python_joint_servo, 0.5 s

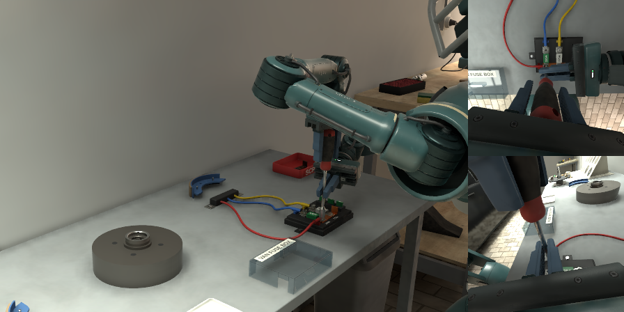R joints 57 39 -77 106 -52 39 -71, 376 46 102, -18 94 -30, 98 19 0, 7. L joints 112 24 -98 109 -70 85 69, 377 43 197, 0 0 -100, -23 -97 0, 46. Torso joints 340. Base. Camera -339 1278 652, 60 -74 -31, -77 -64 2
right.servo_j([0.999, 0.687, -1.350, 1.842, -0.901, 0.688, -1.241])
right.gripper.move(0.007)
left.servo_j([1.962, 0.417, -1.705, 1.899, -1.224, 1.490, 1.209])
left.gripper.move(0.046)
torso.move(0.340)
base.move(0.000, 0.000, 0.000)

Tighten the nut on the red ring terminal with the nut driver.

right.servo_j([0.998, 0.687, -1.349, 1.842, -0.901, 0.688, -1.242])
right.gripper.move(0.008)
left.servo_j([2.077, 0.399, -1.833, 1.903, -1.139, 1.382, 2.337])
